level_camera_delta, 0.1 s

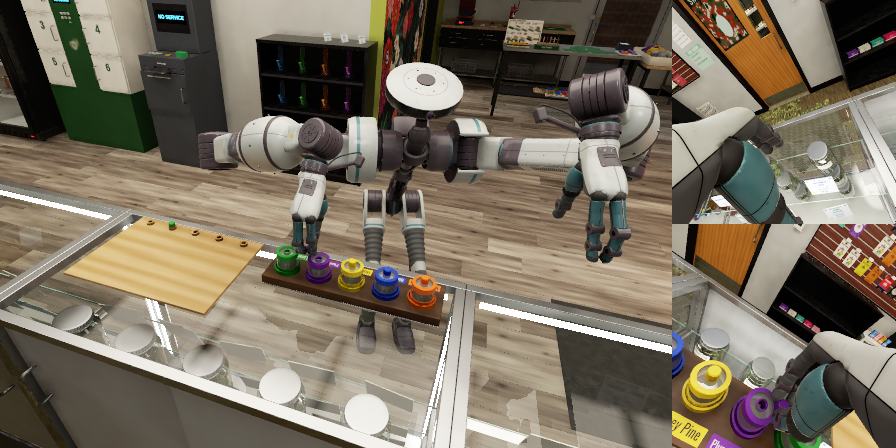R -51 562 780, -2 100 -3, -33 -4 -94, 9, tips 21 41 153, 33 69 155, 9 71 155. L 467 414 635, 0 100 0, -1 0 100, 119, tips 21 14 152, 30 -130 154, 6 -130 154. Base. Camera 678, 1 54 84, 100 -2 0

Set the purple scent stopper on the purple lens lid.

R515500495500500500491t501506499i499496499m500497499 L500500500 B500500500
